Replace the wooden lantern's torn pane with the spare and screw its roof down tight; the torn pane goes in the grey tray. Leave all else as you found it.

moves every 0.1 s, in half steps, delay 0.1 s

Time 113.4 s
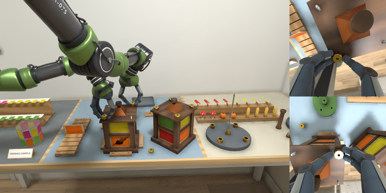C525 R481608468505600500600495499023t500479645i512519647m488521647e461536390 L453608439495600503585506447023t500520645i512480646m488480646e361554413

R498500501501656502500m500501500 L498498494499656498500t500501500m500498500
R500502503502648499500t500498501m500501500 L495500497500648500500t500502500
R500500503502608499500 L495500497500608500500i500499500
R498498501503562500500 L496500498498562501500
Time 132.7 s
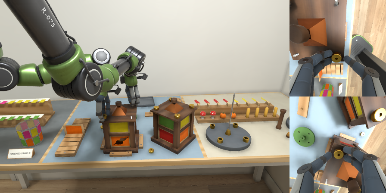C525 R481608469502600495543495410028t500477646i512522647m488522646e454545376 L452608439500600505491505401028t500524645i512478647m488478646e374552419

R499500498500496500500t500506500i500495500m500496500 L499500498500496500500i500505500
R500500500500494500500t500504500i500495500m500496500 L499500498500494500500t500496500i500505500m500505500
R498500501500486500500t500503499i500498499m500499500 L499500498500486500500t500496501i500500499m500499500
R497498500501448502500t500507497i500494498m500495499 L497500497499448498500i500499500m500499500
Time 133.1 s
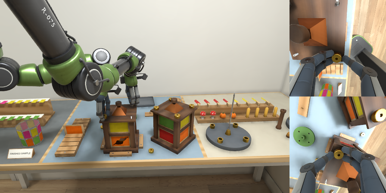C525 R481608469502600495544495411019t500482646i512518647m488518646e454545376 L453608439500600505492505400020t500519645i512482647m488482647e374552419

R496498498501406502500t500512495i500490496m500491497 L499500496499406498500t500496498i500506498m500506498
R496498498501372502500t500513494i500488496m500489496 L500498497499372498500t500490495i500512497m500513496
R496496498501356502500t500514493i500487495 L502498499499356498500t500485492i500517494m500515494
R495496497501348502500t500515493i500487495m500488495 L502496499499348498500m500513495
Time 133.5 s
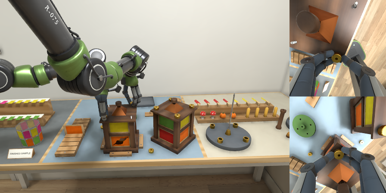C525 R481608469504600496575495434015t500484645i512517646m488516646e457543381 L453608439498600505531505405016t500517645i512483646m488484646e369553417

R496496495501346504500i500487495 L502496499500346497500t500484493
R499496496500346503500m500489496 L501496502502346499500
R499496496498354501500 L501496502502354499500i500514495
R499494496498392501500 L501496502500394497500
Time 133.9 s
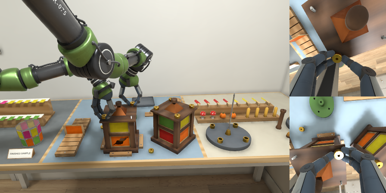C525 R481608468505600501599494511015t500484644i512516646m488516646e462535392 L453608439494600502591506458015t500517644i512484646m488485646e360554412

L500496500502438496500
R497496497500472500500
hold
hold
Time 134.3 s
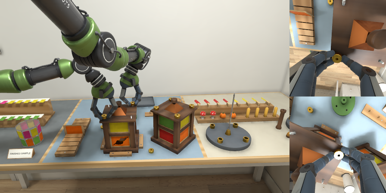C525 R481608468504600503584495554015t500484644i512516646m488516646e462530398 L453608439494600500600506503015t500517644i512485646m488485646e357554411

hold
R497494500499502498500t500511496i500490497m500492497 L500496500500502500500t500488495i500511496m500509497
R497494500498512501500t500504499i500497499m500497499 L500494500499512498500t500496499i500504499m500503499
R497492500498552501500t500499500i500501500m500501500 L500494500499552498500t500501500i500499500m500499500
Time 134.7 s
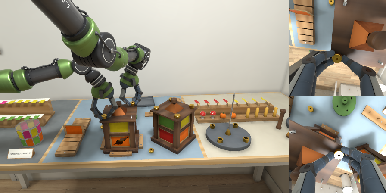C525 R481608468505600503583495555015t500484644i512517646m488516646e462530398 L453608439495600500600505504015t500517644i512484646m488485646e356554411

R496492498498596501500t500498500i500502500m500502500 L500492497499594498500t500502500i500498500m500498500
R494492500500630500500t500497500i500503500m500502500 L500494497499628498500t500503500i500497500m500497500
R494496500501646502500 L500496494499646498500
R496498501501652502500 L501498492497654497500t500502500
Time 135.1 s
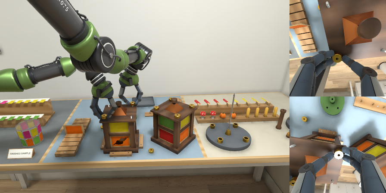C525 R481607469506600500598494518021t500481645i512519646m488519646e462534393 L453608440494600502594506466021t500520645i512482647m488482646e359554412

R498498501501654502500 L499498493497656497500
R498500501501654502500m500501500 L498498494499656498500i500498500m500498500
R501500502502646499500t500498500i500501500 L495500497500648500500i500498500m500497500
R498500501502608499500m500502500 L495500497498608501500t500501500
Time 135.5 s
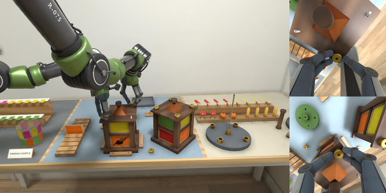C525 R481608469505600496580494440023t500480645i512521646m488520646e458542382 L453608439498600505537506407024t500522645i512480647m488481646e368553416

R498498501t500498500i500501500 L496500498498562501500t500501501i500499500
Rt500498501i500501500
hold
Lt500501500
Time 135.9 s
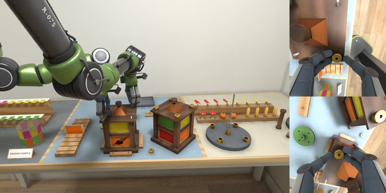C525 R481608469503600495544494410027t500478645i512522646m488522646e454545377 L453608439500600505492505400027t500523645i512478647m488478646e374552419

hold
Rt500505500i500496500m500497500 Lt500495500i500505500m500504500
R499500498500498500500i500495500m500496500 L497498497500498500500t500495500
R500500497501496502500t500506500i500495500m500496500 L497500497500496500500t500495500i500505500m500504500
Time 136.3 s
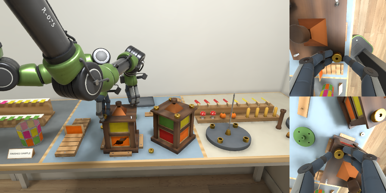C525 R481608469503600495543494410024t500479646i512520647m488520646e454545376 L453608439500600505491505401024t500521646i512480647m488480646e374552419

R499500498501494502500t500504500i500495500m500496500 L497500497500494500500t500496500i500504500m500504500
R499500498501486502500t500501500i500499500m500500501 L497500497500486500500t500495498i500505498m500503499
R497500500501448502500t500511495i500491497m500492497 L499500496499448498500t500487494i500511495m500509496
R497500500501406502500t500522489i500483493m500483493 L500500497499406498500t500481491i500516493m500515494
